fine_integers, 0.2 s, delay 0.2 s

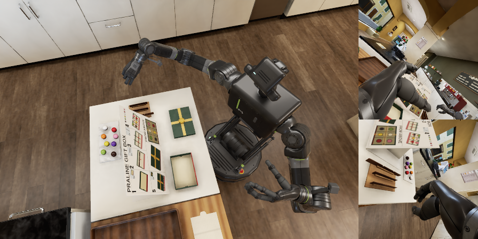R 450 -577 1007, 38 -33 -87, 84 52 17, 17, tips 15 31 124, 24 63 125, 6 63 125, -10 40 66, -21 39 60. L 357 225 1232, 9 -99 5, -96 -10 -25, 96, tips 15 12 123, 21 -106 124, 4 -106 125, -13 -107 122, -28 -104 102. Base. Camera 633 171 1940, -24 -36 -90, -78 62 -4
45031,-57713,100709,13244,22667,-1273,1716,1528,3061,12403,2370,6264,12506,599,6291,12547,-973,4011,6640,-2074,3932,5969,35694,22455,123232,11139,-13161,14860,9600,1501,1199,12308,2112,-10566,12424,397,-10619,12530,-1256,-10691,12154,-2814,-10437,10222,0,0,0

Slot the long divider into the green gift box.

47993,-57511,96547,11080,23950,-1753,1731,1538,3043,12407,2371,6283,12511,679,6282,12516,-981,3998,6683,-2046,3933,5970,35706,22437,123227,11148,-13154,14851,9600,1500,1195,12310,2112,-10562,12425,397,-10616,12531,-1257,-10691,12154,-2815,-10435,10223,-3,-1,0
